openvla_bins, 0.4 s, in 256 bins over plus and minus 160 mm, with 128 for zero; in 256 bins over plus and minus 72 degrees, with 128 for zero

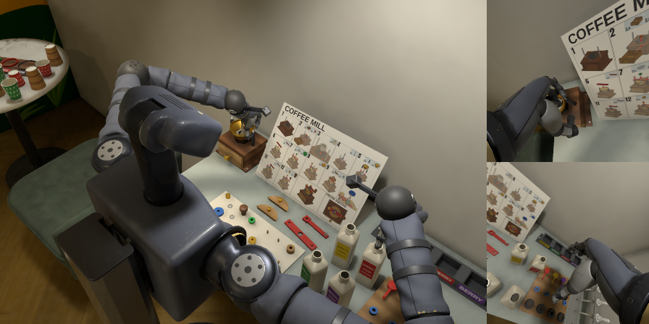R 354 160 977, 1 72 70, 70 -50 51, 96, tips 15 -12 123, 21 106 124, 4 106 125, -13 107 122, -28 104 102. L 37 -106 1480, 5 75 66, -41 62 -67, 26, tips 16 -17 108, 16 -74 108, 6 -43 74, -10 -40 66, -21 -39 60. Base. Camera 1939, -1 -72 -70

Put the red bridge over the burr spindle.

128 128 128 128 128 128 255 128 128 128 128 128 128 128 128 128 128 128 128 128 128 128 159 186 94 126 140 136 38 128 123 126 130 136 125 128 128 126 128 128 126 128 128 125 128 128 128
